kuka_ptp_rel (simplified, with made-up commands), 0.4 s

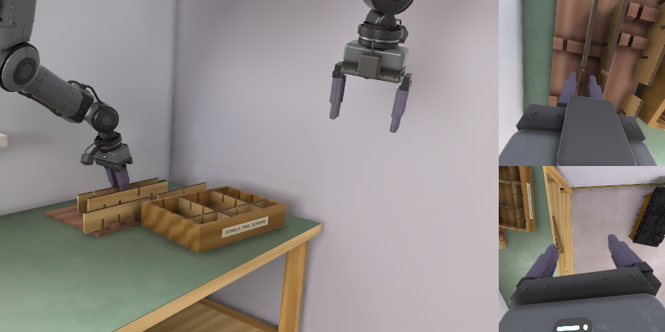R joints 79 22 -88 89 -74 -11 -60, 520 -38 336, 12 19 -97, 56 -82 -9, 94. L joints -11 20 44 68 -40 -46 21, 300 624 46, 29 13 -95, 41 -91 1, 24. Torso joints 757. Base. Camera -81 -644 420, 52 83 -22, 86 -51 8

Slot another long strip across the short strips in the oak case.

L: PTP_REL {A1 0.23, A2 0.27, A3 -0.68, A4 -0.70, A5 1.00, A6 0.23, A7 -0.49}
